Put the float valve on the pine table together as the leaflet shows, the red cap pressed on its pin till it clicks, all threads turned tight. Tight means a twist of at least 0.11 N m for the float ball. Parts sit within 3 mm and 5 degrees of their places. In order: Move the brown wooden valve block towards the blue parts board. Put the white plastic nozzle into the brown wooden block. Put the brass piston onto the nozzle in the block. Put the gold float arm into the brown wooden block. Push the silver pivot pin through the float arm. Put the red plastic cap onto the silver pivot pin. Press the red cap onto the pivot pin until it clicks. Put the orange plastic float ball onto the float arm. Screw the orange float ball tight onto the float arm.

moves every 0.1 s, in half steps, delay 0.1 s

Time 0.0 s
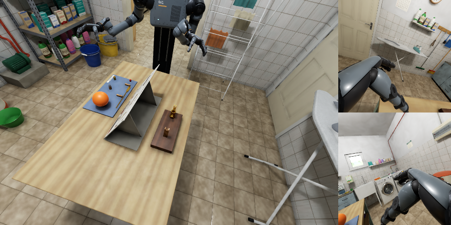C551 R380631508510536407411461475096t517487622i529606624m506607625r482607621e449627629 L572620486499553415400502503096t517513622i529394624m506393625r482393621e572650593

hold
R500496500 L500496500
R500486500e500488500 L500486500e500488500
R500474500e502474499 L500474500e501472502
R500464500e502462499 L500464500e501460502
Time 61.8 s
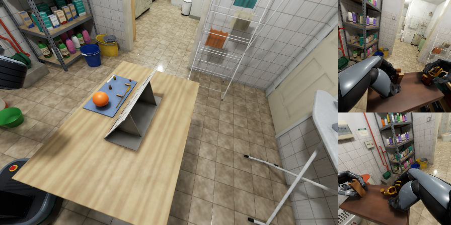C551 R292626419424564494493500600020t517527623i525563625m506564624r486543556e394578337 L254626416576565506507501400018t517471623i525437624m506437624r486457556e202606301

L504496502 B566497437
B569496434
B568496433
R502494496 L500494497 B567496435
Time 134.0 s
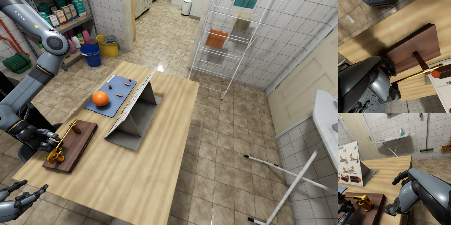C551 R404653273514564575596509474040t517507624i527585625m506544575r487540567e295594274 L404655317598513486516403521008t517471608i525436609m506456574r487460566e398587396

L465488505r500500501
L468480505
L477476503e503494497
L488474502
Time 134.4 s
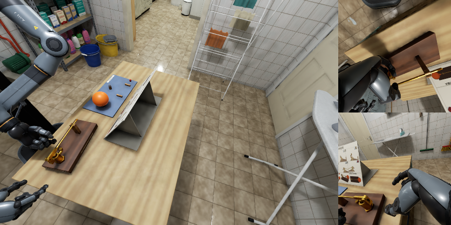C551 R404653273514564575596509474040t517507624i527585625m506544575r487540567e295594274 L397651318598513486516404521008t517471608i525436609m506456575r487460567e397588396

L497480500
L500488500
hold
hold
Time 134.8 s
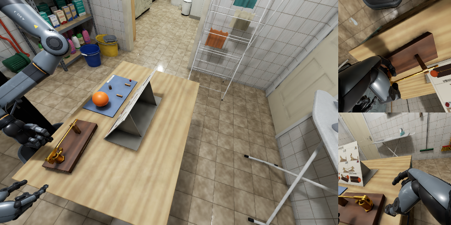C551 R404653273514564575596509474040t517507624i527585625m506544575r487540567e295594274 L397648319598513486516404521008t517471608i525436609m506456575r487460567e398587396

hold
L500498500t500501501i500499502
Lt500507507i501490510
Lt500519515i502475516
Lt500535514i503466513
Lt500534507i503470504
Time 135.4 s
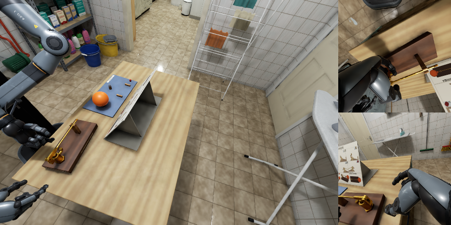C551 R404653273514564575596509474040t517507624i527585625m506544575r487540567e295594274 L397648319598513486516403521028t517482619i527419623m506456575r487460567e398587396

Li501485499
Lt500511497i501494498
Lt500504499
hold
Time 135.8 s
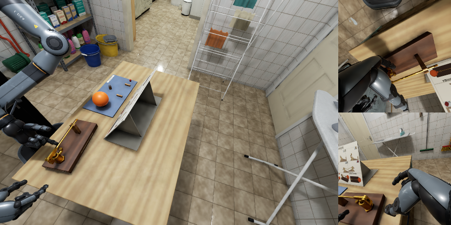C551 R404653273514564575596509474040t517507624i527585625m506544575r487540567e295594274 L397648319598513486516403521068t517512622i529397625m506456575r487460567e398587396

hold
L503492510t500499500i500499500
L505480522497498500500t500494502i500505501
L507470533496492501500t500489501i499511500
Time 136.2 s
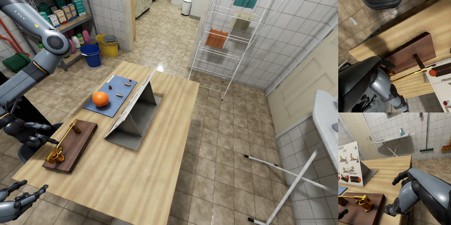C551 R404653273514564575596509474040t517507624i527585625m506544575r487540567e295594274 L398646321598513486516404522067t517511622i529398625m506456575r487460567e399586398

L511466545494486502500t500485501i499512500
L514462558490480500500t500487500i499509499
L516462567484472500500t500489500i499510500
L517464571482466500500t500488500i499512500
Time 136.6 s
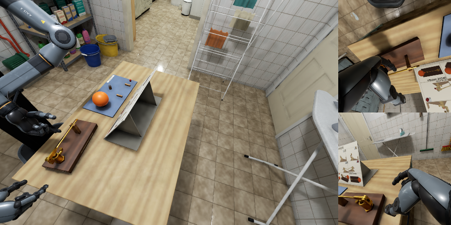C551 R404653273514564575596509474040t517507624i527585625m506544575r487540567e295594274 L401638333599514500513406532044t517495624i527413625m506456575r487460567e402584409

L518468573480462501500t500487500i499512500
L520472572476458499500t500489500i499512500
L519478570476458496500t500491500i500507500
L519482570476458496500t500493500i500505500e495494551
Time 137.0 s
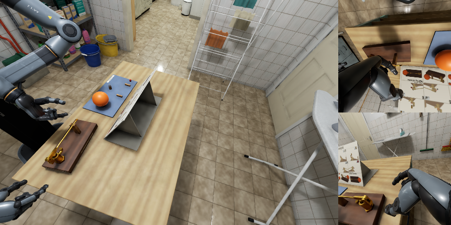C551 R404653273514564575596509474040t517507624i527585625m506544575r487540567e295594274 L405632352594517530499414552022t517481624i526428625m506456575r487460567e401584422

L519484567475458495500t500503500i500503500
L519486564474458493500t500498499i499508498m500500498r500500498
L519490564474460493500t500498500i500502500m500500501r500500499
L519492564475460492500i500502500m500499500
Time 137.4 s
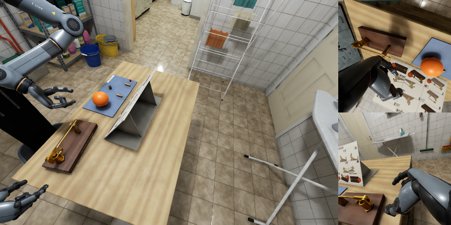C551 R404653273514564575596509474040t517507624i527585625m506544575r487540567e295594274 L409629366583522551481425563018t517479623i525433624m506456574r487460566e399582434

L519494564474460490500t500494499i500504499m500500498r500500499
L519496564473460489500t499500500i500499500m500500501r500500501
L519498564471460487500t500499500m500500501
L518500563473460486500
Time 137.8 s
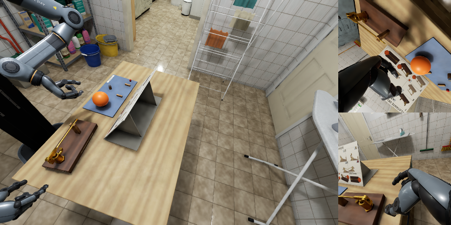C551 R404653273514564575596509474040t517507624i527585625m506544575r487540567e295594274 L413629380566529569455442568016t517476623i525433624m506456575r487460566e395579446

L518502563473462483500e483478542
L519506564472462482500
L519510564472462482500
L519512564472464482500
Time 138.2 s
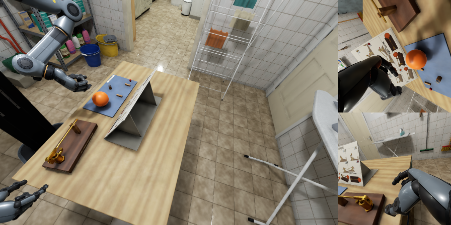C551 R404653273514564575596509474040t517507624i527585625m506544575r487540567e295594274 L416630395548538579430463561016t517476623i526431625m506456575r487460567e390574455

L518514563471464480500
L518518563472466479500
L518524563474466478500
L518530563473466476500
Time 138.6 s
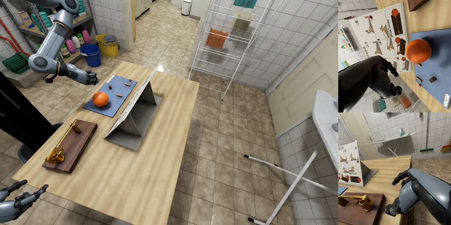C551 R404653273514564575596509474040t517507624i527585625m506544575r487540567e295594274 L420635409533549580412487545016t517476623i526431625m506456575r487460567e385570463

L518536563473468476500e481488521
L517544561474472475500
L515552560477472475500
L512560550479476478500
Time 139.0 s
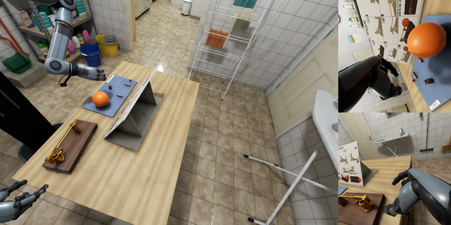C551 R404653273514564575596509474040t517507624i527585625m506544575r487540567e295594274 L423645422525559576403511523016t517476623i526431625m506456575r487460567e380569467

L510564541483482483500
L508560529489488486500
L505556519494492492500
L503546510496496495500
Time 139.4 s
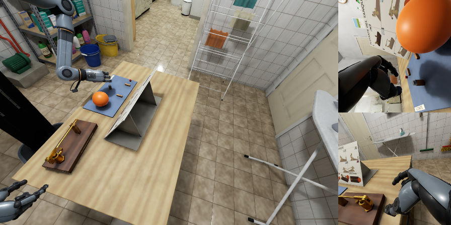C551 R404653273514564575596509474040t517507624i527585625m506544575r487540567e295594274 L425658429523564574403522511016t517476623i526431625m506456575r487460567e375576466

L502536506e500514490
L501524504
L500514503
L498508501
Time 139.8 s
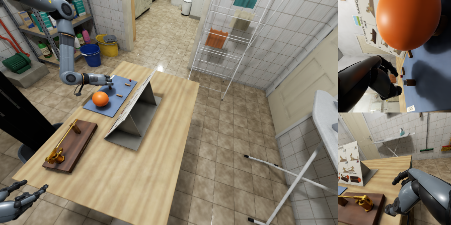C551 R404653273514564575596509474040t517507624i527585625m506544575r487540567e295594274 L426664430524564573403524511016t517476623i526431625m506456575r487460567e375579464

hold
hold
hold
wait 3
L501508502
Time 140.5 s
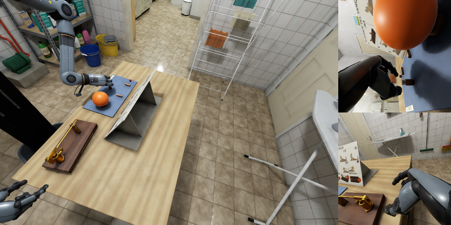C551 R404653273514564575596509474040t517507624i527585625m506544575r487540567e295594274 L425665430524564573403523511016t517476623i526431625m506456575r487460567e375579464

L500516503
L500518503
L501516504497500500500
L500512503
